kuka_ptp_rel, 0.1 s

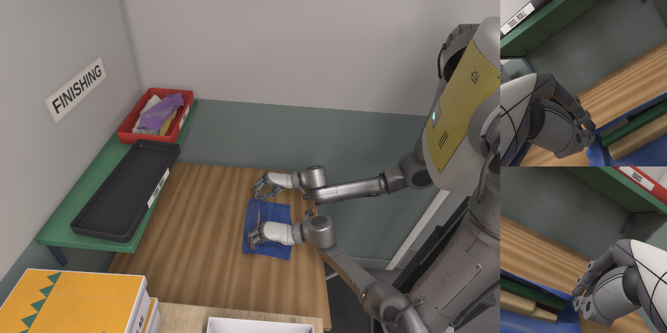R joints -9 -4 -15 75 -60 -1 63, 547 -94 52, 47 21 -86, 86 8 50, 0, tips 18 47 132, 25 60 134, 7 60 134, -12 57 132. L joints 1 15 -56 77 -66 -60 111, 498 101 51, 50 7 -86, -83 -26 -50, 0, tips 18 -46 133, 25 -60 136, 6 -58 135, -12 -53 132. Torso joints 938. Base. Camera 363 647 885, 22 -71 -66, -94 -33 4

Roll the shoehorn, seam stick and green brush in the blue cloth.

R: PTP_REL {A1 -0.33, A2 -0.46, A3 0.62, A4 -0.16, A5 -0.16, A6 0.67, A7 -0.54}
L: PTP_REL {A1 -0.15, A2 -0.11, A3 -0.15, A4 -0.22, A5 -0.29, A6 -0.08, A7 0.30}
